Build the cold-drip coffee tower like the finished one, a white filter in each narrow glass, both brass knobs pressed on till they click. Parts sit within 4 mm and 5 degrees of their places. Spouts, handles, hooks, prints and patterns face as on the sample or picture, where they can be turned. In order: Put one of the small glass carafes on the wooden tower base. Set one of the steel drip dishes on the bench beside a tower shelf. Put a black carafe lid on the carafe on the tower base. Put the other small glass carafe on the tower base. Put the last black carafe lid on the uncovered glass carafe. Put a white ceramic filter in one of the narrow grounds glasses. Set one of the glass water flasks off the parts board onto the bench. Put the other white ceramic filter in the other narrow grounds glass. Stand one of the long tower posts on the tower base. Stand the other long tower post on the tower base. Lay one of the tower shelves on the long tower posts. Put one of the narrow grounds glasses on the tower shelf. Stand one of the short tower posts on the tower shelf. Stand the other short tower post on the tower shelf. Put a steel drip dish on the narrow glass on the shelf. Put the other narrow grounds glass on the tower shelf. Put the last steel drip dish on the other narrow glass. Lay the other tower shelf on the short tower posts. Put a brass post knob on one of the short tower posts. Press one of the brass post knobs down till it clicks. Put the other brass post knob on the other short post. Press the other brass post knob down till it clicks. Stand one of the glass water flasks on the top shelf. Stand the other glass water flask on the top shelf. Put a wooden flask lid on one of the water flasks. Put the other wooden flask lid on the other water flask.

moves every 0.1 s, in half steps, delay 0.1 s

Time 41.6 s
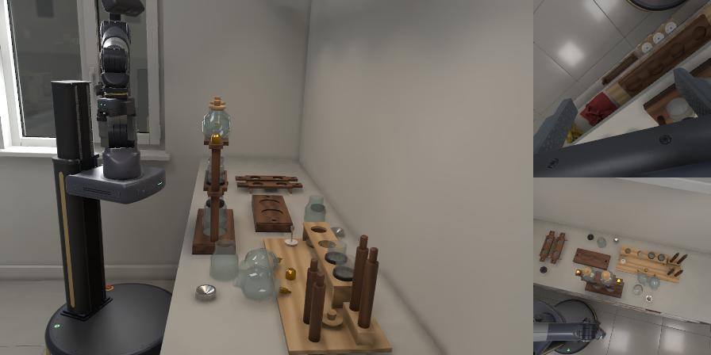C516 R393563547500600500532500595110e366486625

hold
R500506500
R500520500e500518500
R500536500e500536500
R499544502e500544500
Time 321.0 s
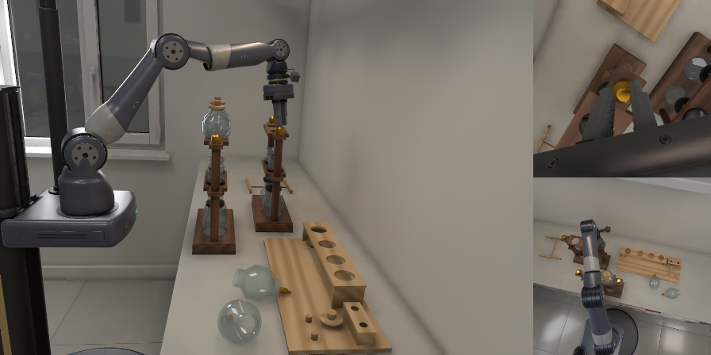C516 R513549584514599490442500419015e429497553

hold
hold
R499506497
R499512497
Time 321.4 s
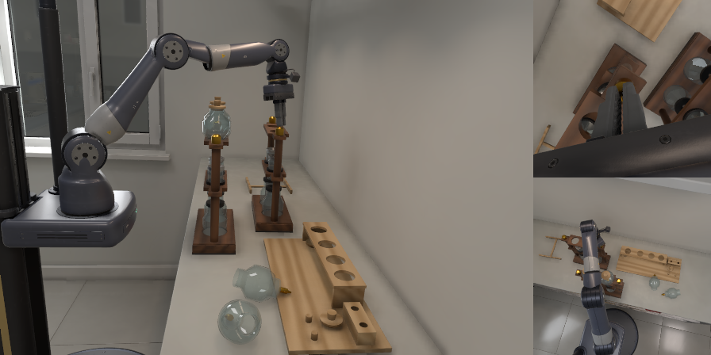C516 R513549585514599490442500419005e429497553

R499516497
R499522497
R501530498
R501536498
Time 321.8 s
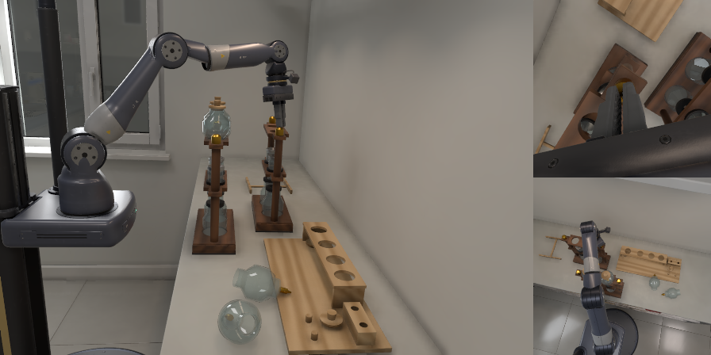C516 R513550585515598491442501419005e429496553

R501544498
R501548496
R503550497
hold
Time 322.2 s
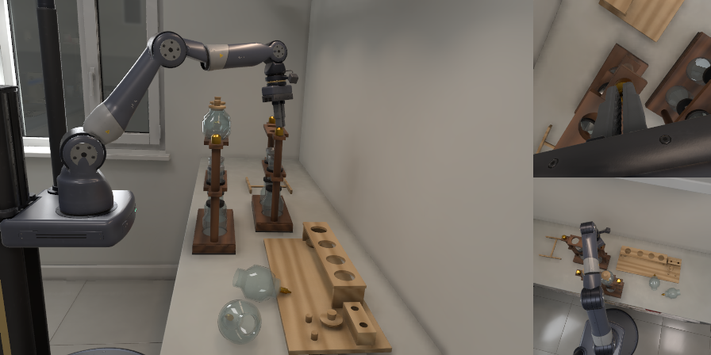C516 R513550585516598491442502419005e429496553

hold
R503536497
R503522497
R501508496
R501496496499500502539
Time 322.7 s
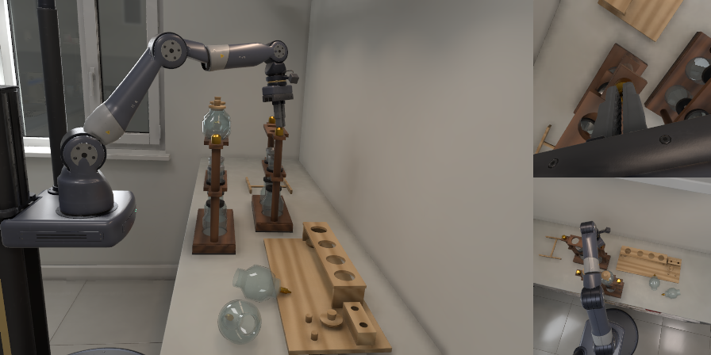C516 R513550585515598491442501419005e429496553

R499492496
R499492497
hold
hold
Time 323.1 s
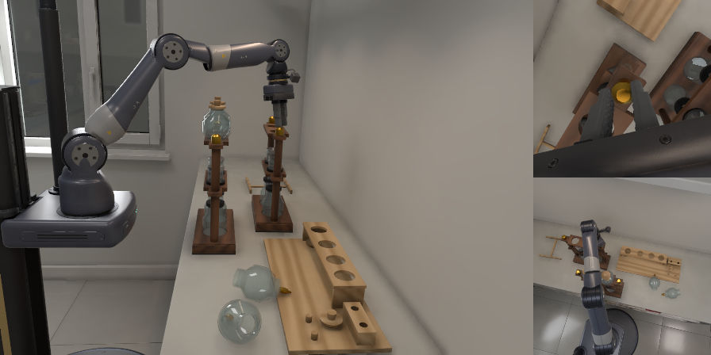C516 R513549584514599490442500419026e429497553

R496508499
R494518500
R494522500
R496520501501500498473
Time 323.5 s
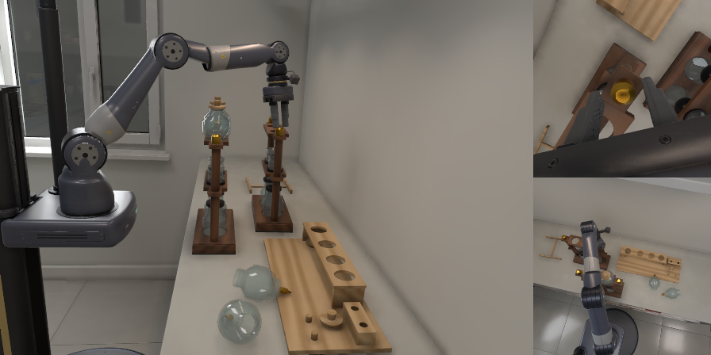C516 R513551585513599490442500419044e429496553

R496514499
R497506497500500500500
R499500497
hold
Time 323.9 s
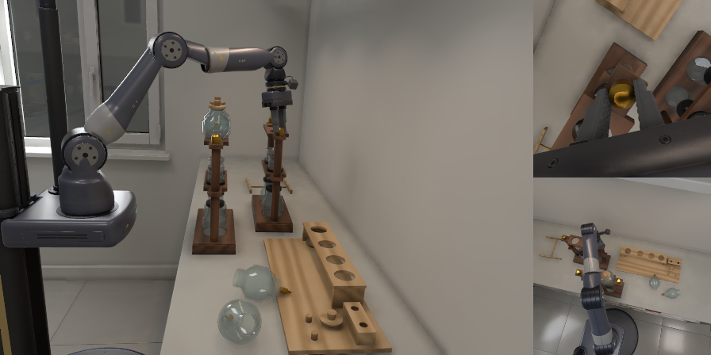C516 R512555585514599490442500419027e428496553

hold
R499494497
R499490497
R497488497
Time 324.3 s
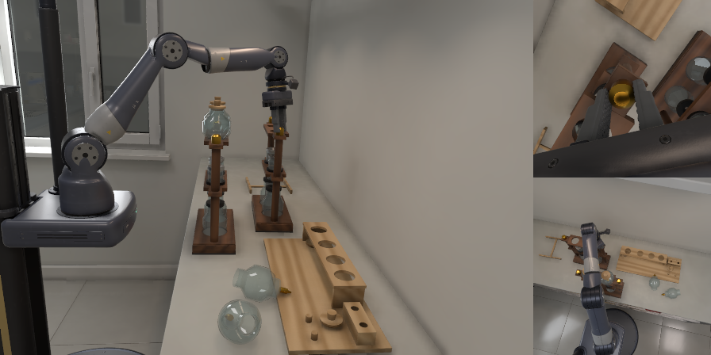C516 R512554585514599490442500419027e429496553

R497488497
hold
hold
hold
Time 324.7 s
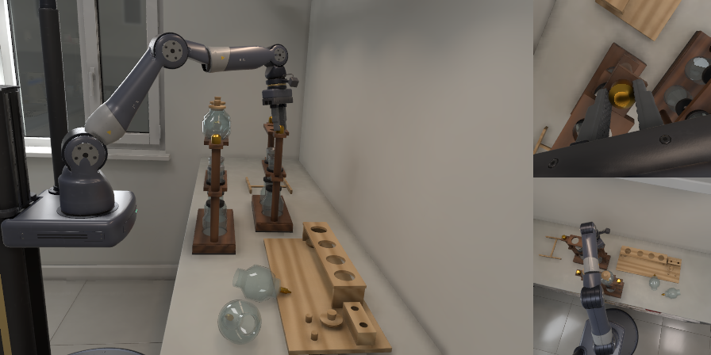C516 R512553585514599490442500419027e429496553

R497504497
R497514497
R499518497
R499518497
hold
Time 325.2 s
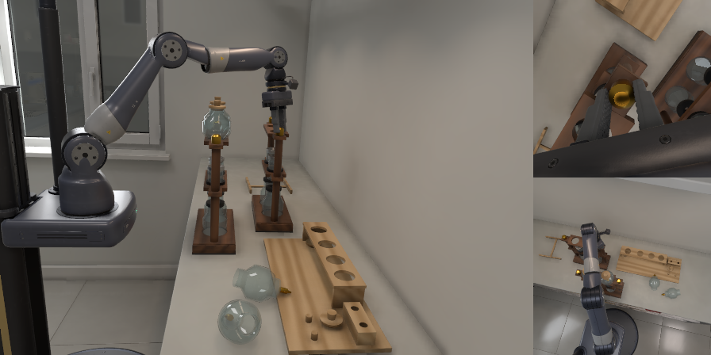C516 R512555585514599490442500419027e429496553

hold
R498514499
R498508499
R499504497
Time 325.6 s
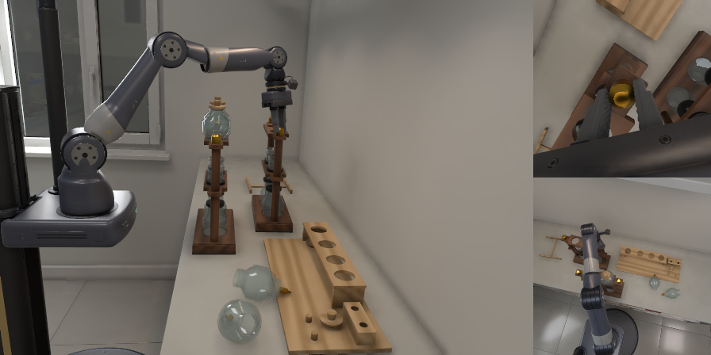C516 R512555585515598490442501419027e428496553

R499500497
hold
R497498497500500500513
hold
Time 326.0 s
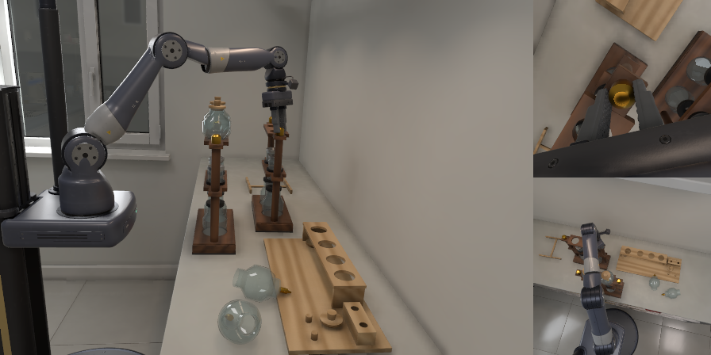C516 R512555585514598490442500419027e429496553

hold
R498500499
R498496499
R496482501
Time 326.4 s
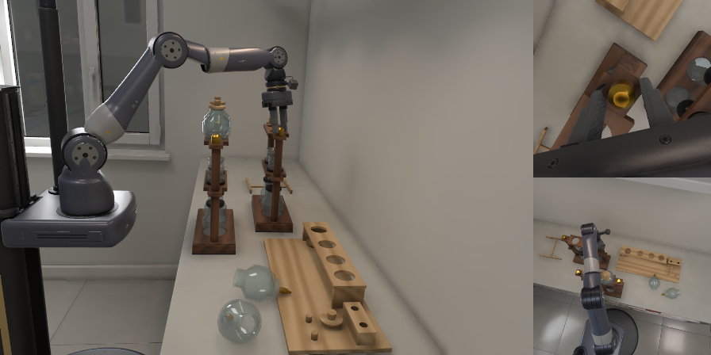C516 R512555585514598490442500419040e428496553

R494468500
R491458495499508502500
R491458489501516503500
R492470480503526503500
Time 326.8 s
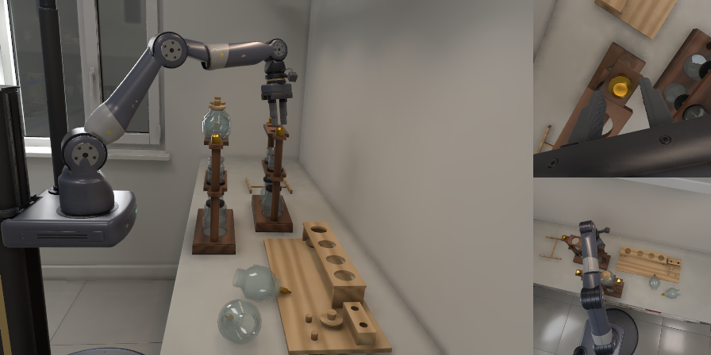C516 R511548585513599489439500421040e428496553

R492486474505532504500
R493494470506536506500
R494498468506538506530
R495504466505538504500
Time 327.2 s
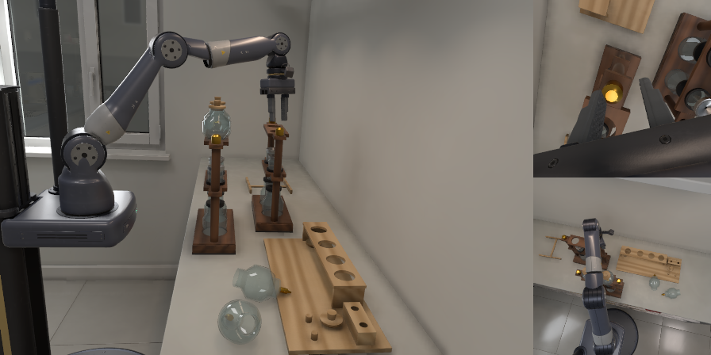C516 R510545580508599491424500435040e429496551

R493506464506538502500
R490510461508536503500
R490516454508536503500
R487522451506536502500
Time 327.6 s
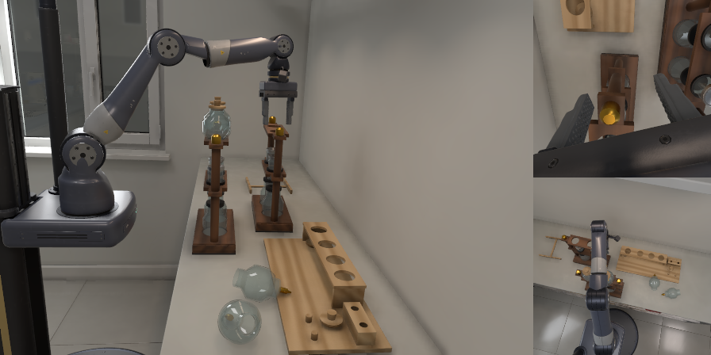C516 R509547572503600494407500463070e429494547

R485526446506538502500
R484530442508538503500
R484536437508536501500
R481542432506536500500
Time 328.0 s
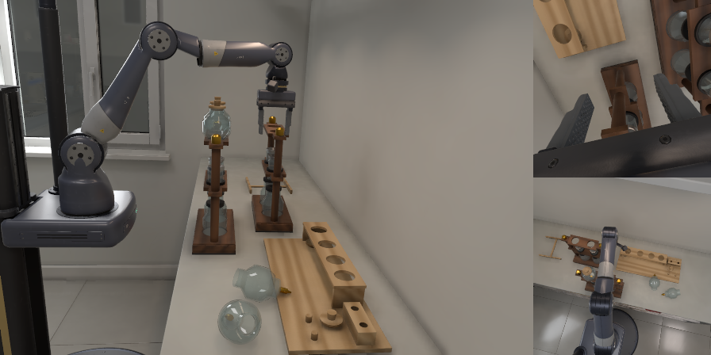C516 R506554560500600499400500490070e426491541

R480544430506536500500
R479548425507538498500
R478550423507538498500
R478552423507536498500
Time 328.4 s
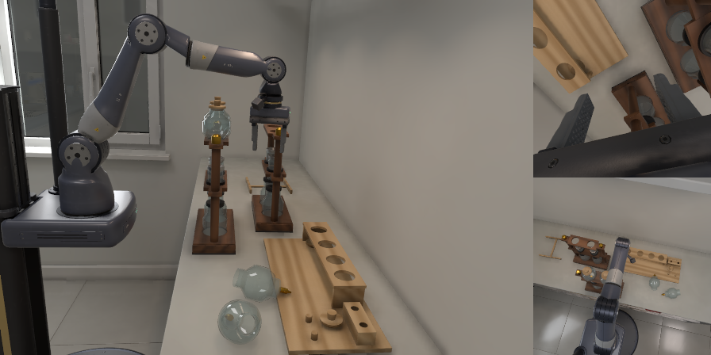C516 R503564545501600504402500519070e421487534

R480552423505536498500
R480552423505538498500
R480550423505536498500
R480550423505536498500
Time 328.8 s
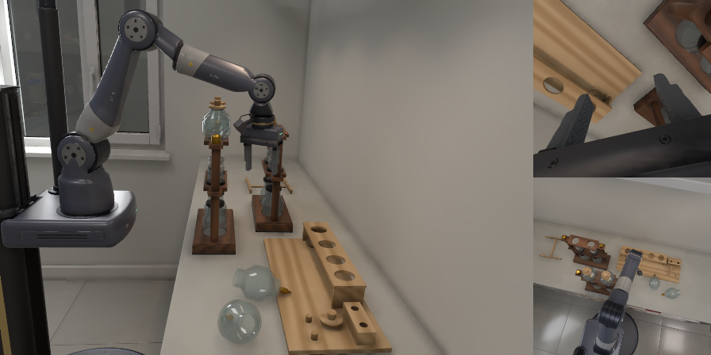C516 R499576528504600508411500545070e419485527

R479550425506536496500
R478552423506538496500
R480550423504538495500
R482552424504536495500
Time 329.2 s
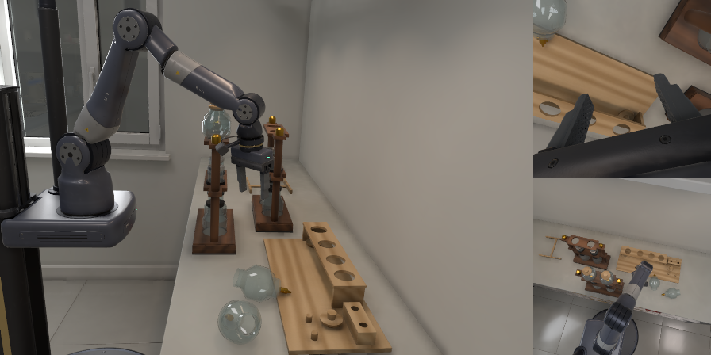C516 R495587512510599511427500568070e418485520

R480552423504536495500
R481552421504538495500
R481552421502538494500
R482550424502536494500
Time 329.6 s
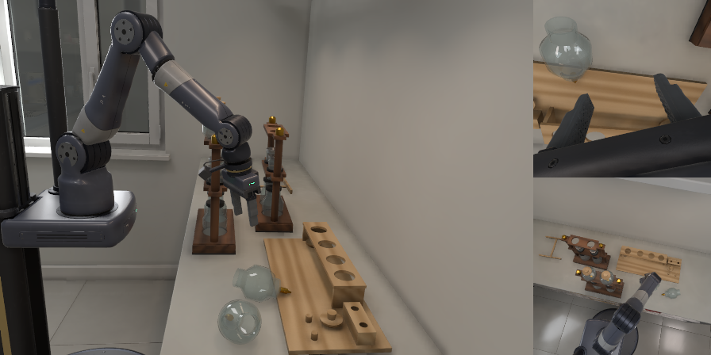C516 R491599495517598511449499586070e420488512

R482550424503536492500
R481548426501534492500
R482542437500530494500
R489530454501522496500
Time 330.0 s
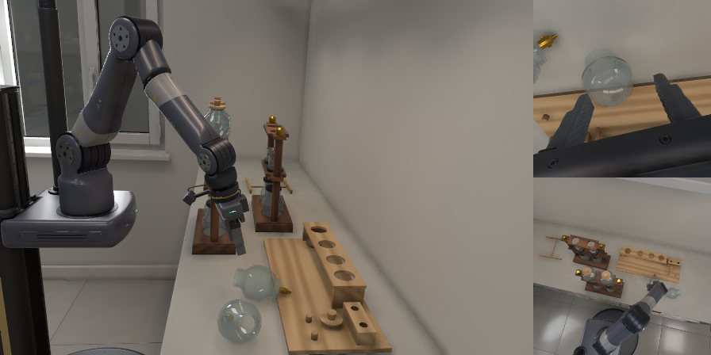C516 R487610478524597507473500596070e422491503

R492520470501516498500
R497508484
hold
hold
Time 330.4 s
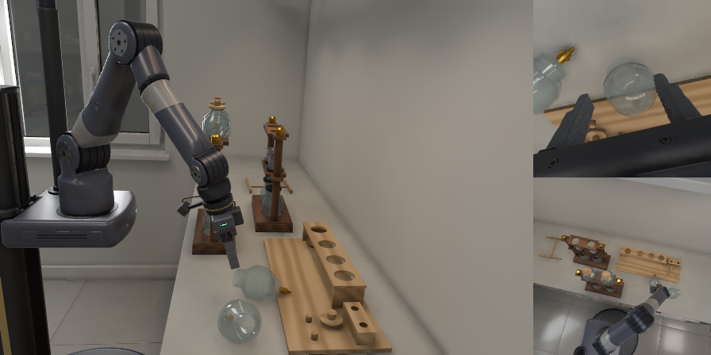C516 R486614473526596505483500598070e424494498

hold
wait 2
R499500504
hold
hold
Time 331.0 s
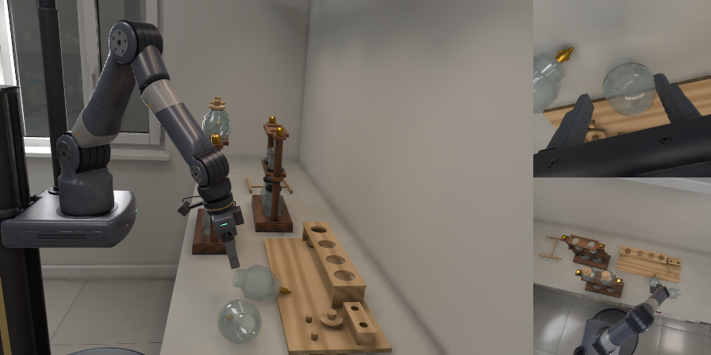C516 R486614473526596505482500598070e424494498

hold
R500510500
R504522501
R509536503
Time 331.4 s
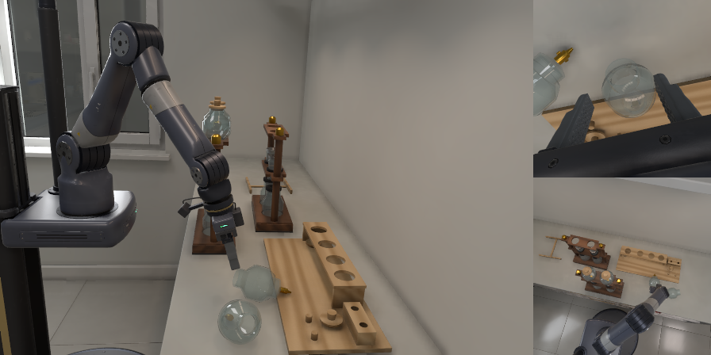C516 R486615473526596505482500598070e424494498

R511546504499500497500
R511550504
R509544503
R508532503501500498500
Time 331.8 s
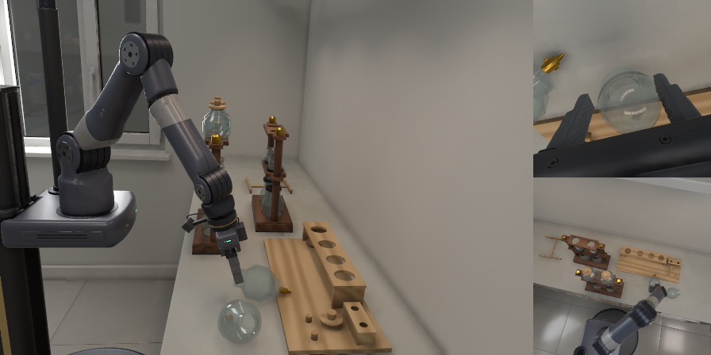C516 R489625474527596504482500598070e430500496

R504520501501500498468
R502510501
R500504500
hold
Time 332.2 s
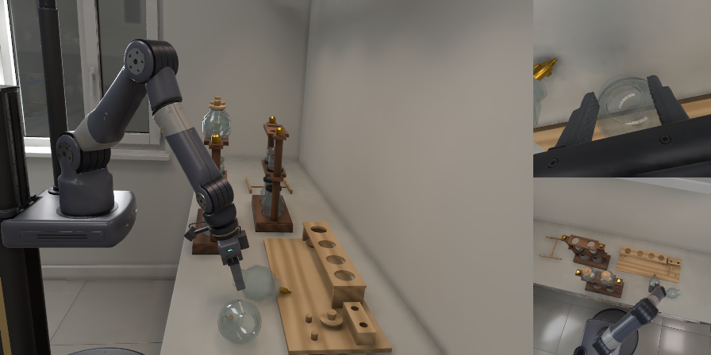C516 R490630474527596505482500598052e433503494

hold
hold
R501484503
R502464505
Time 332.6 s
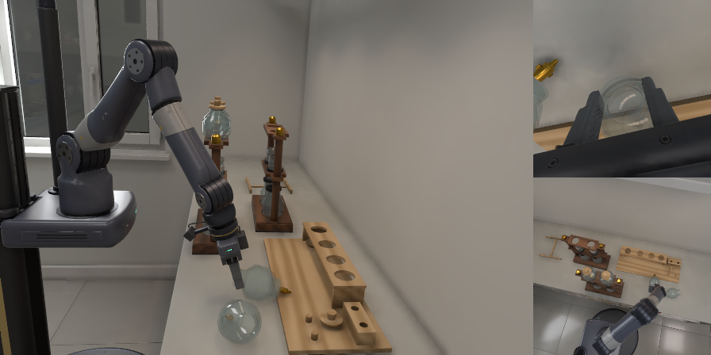C516 R490629474527596505482500598044e433503494

R501438515499494502490
R501418528498486506500
R503414547496478511500
R505416565497470514500
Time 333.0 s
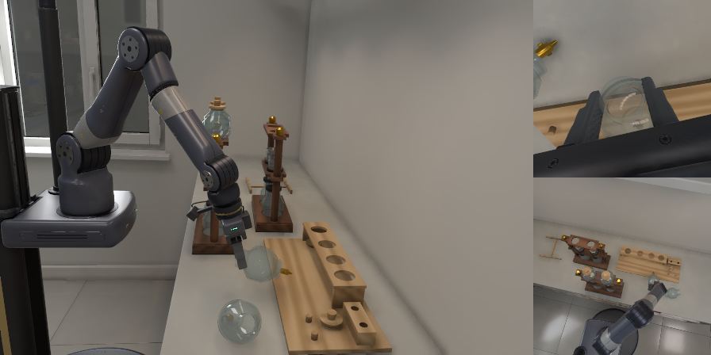C516 R491616478523597505475501597044e428497499

R507420572495466515500
R505422570493466514500
R507420572493466514500
R505422570493466514500
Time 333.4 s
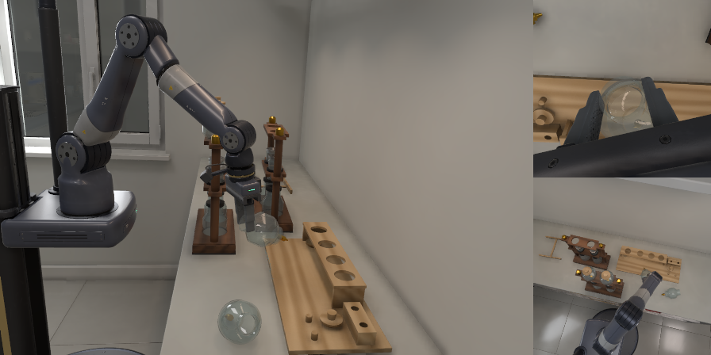C516 R492599494510599504452501588044e423490511

R506424568491466514500
R505422570492466512500
R505424570490468511500
R506424568490468511500
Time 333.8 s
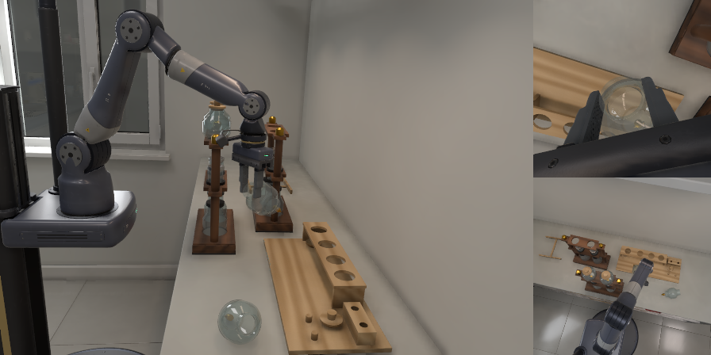C516 R493582509499600498431500573044e420486520

R506428568488466511500
R504436567489466509500
R502440566487466508500
R502442568487466508500
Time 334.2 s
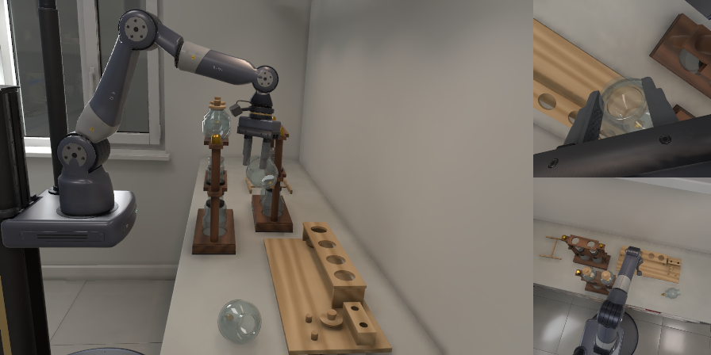C516 R494567524493599487415500553044e418485528

R502450568487466506500
R500454566487466506500
R500456568485466506500
R500462568486466504500
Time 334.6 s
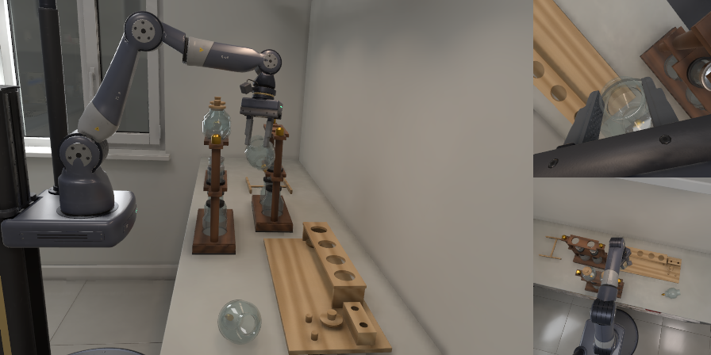C516 R495556539492596474404500529044e418485535

R497466569487466502500
R498466567487466502500
R498468567485466499500
R497470569485466499500
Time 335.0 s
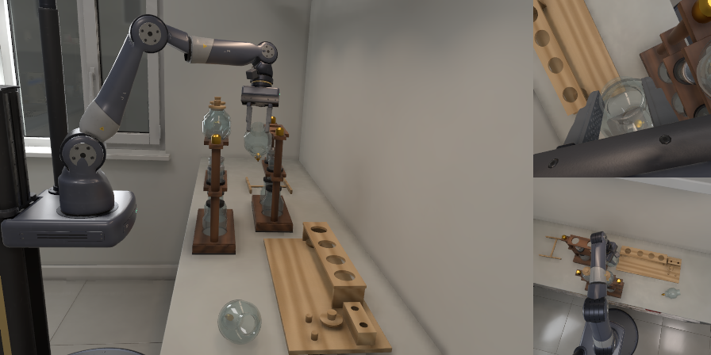C516 R495549554499592462400500503044e418486543

R497470569485466499500
R500468568486466497500
R499468570486466497500
R497468569486466497500
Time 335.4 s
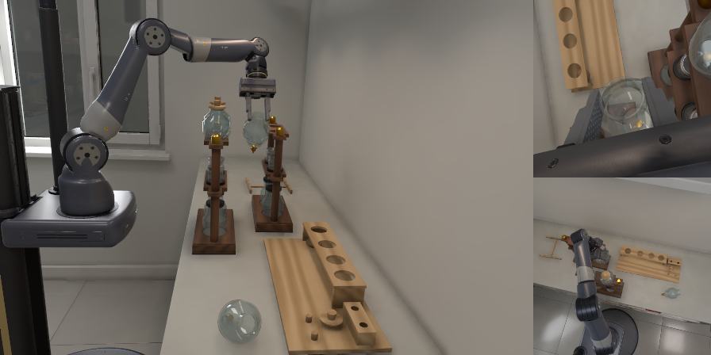C516 R495543567510588454402500480044e417488552

R499470570487466495500
R500470572487464494500
R500468572488464492500
R501468570488466492500
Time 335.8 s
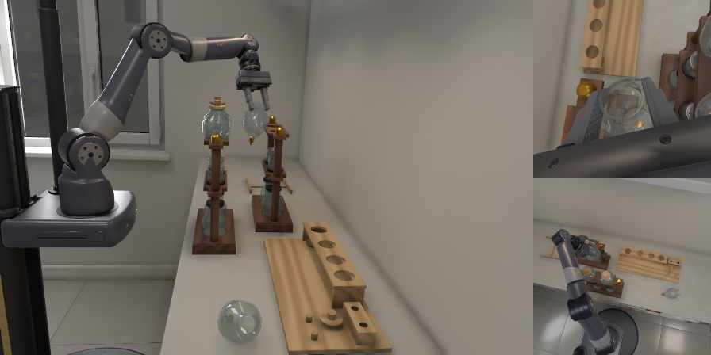C516 R495537583525582449411500455044e415490560

R500468572488466492500
R503470571489464490500
R503468571489464490500
R504470569491466490500
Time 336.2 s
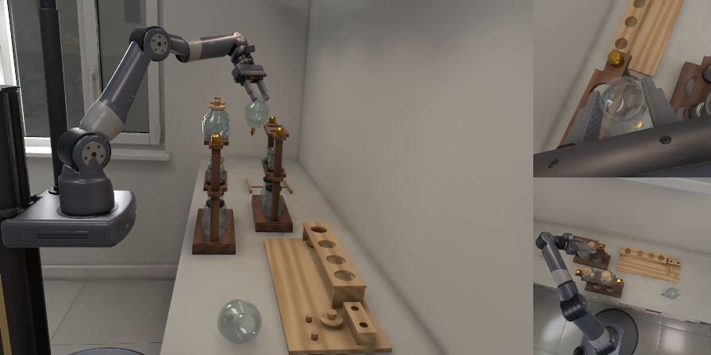C516 R495530602546574451428500431044e412492567

R507470572491466489500
R507470570492464487500
R509472571492464487500
R511472567494466487500
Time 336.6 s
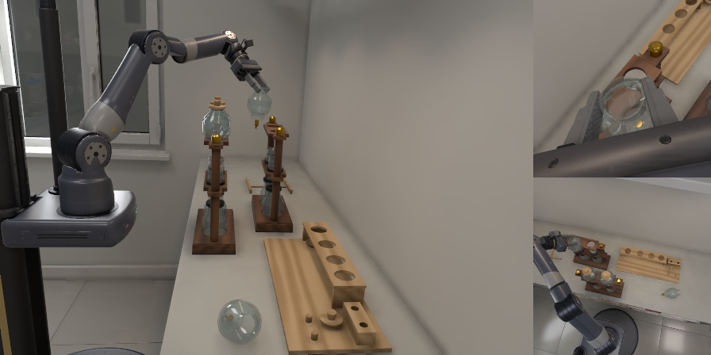C516 R497524618564566461448500414044e410494572

R512474563496466488500
R511476555495470490500
R507482541496478492500
R506488525500486494500
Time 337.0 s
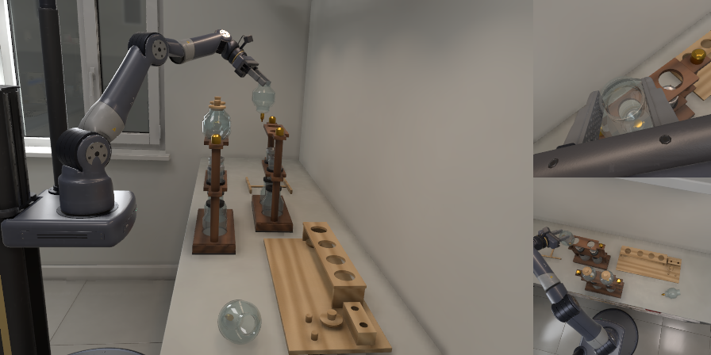C516 R500519631577559475469499405044e408496576

R503492510501494496500
hold
hold
hold
hold
